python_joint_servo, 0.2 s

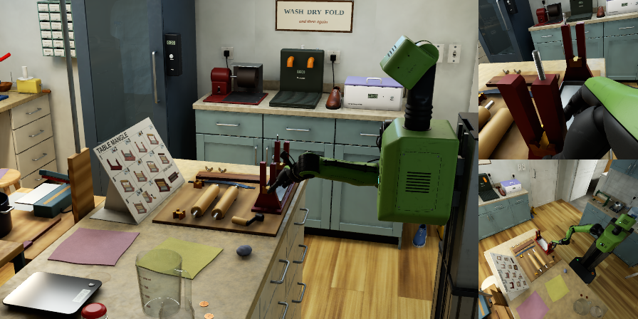R joints -6 51 124 -91 128, 469 -445 103, 67 -6 -74, -8 -100 0, 26, tips 15 18 124, 15 76 126, 6 43 74, -10 40 66. Torso joints 715. Base. Camera 222 1441 889, 18 -92 -34, -98 -19 -1
arm.servo_j([-0.110, 0.882, 2.163, -1.582, 2.242])
arm.gripper.move(0.026)
arm.move_thumb(0.015, 0.018, 0.124)
arm.move_index(0.015, 0.076, 0.126)
arm.move_middle(0.006, 0.043, 0.074)
arm.move_ring(-0.010, 0.040, 0.066)
torso.move(0.715)
base.move(0.000, 0.000, 0.000)

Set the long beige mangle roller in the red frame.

arm.servo_j([-0.135, 0.929, 2.225, -1.637, 2.281])
arm.move_ring(-0.010, 0.041, 0.065)
